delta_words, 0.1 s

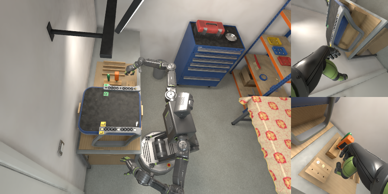R 36 1536 1213, 0 100 1, -99 0 -14, 9, tips 17 30 106, 18 64 108, 6 44 74, -10 40 66, -21 39 60. L 40 1381 266, -58 81 -9, 13 -1 -99, 73, tips 15 -3 125, 21 -91 126, 4 -91 125, -13 -91 122, -27 -92 108. Base. Camera 2486, 11 84 53, 99 -13 0

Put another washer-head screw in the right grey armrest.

R down 53 cw 1 open 1t500500500i500500500m500500500r500499499l500500500 L right 0 tipaway 0 close 1t500501500i500500500m500500500r500501500l500500500 B500500500
